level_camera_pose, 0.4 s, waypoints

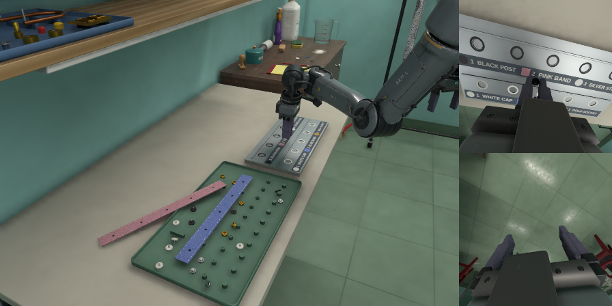R 841 556 1253, 0 100 0, 97 0 23, 94. L 201 576 1077, -1 100 2, 42 -1 91, 15. Base. Camera 627, 0 52 85, 100 1 0
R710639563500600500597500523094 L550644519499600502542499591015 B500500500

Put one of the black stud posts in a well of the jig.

L558642554500600500543500590009
